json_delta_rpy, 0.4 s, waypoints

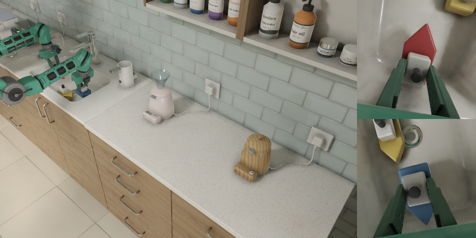R 410 -146 822, 1 36 -93, 100 -1 1, 35. L 433 150 817, 0 -16 -99, -100 0 -1, 35. Base. Camera -322 -1488 1830, 57 49 -65, 65 -76 0

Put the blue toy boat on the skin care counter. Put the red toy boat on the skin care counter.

{"right": {"position": {"x": -39.6, "y": -11.9, "z": 93.8}, "rotation": {"roll": 0.3, "pitch": 0.3, "yaw": -0.5}, "grip": 0.28}, "left": {"position": {"x": -31.1, "y": -2.3, "z": 84.1}, "rotation": {"roll": 0.0, "pitch": 0.3, "yaw": -0.1}, "grip": 0.28}, "base": {"forward": -0.1, "left": 0.1, "turn_left": 0.0}}
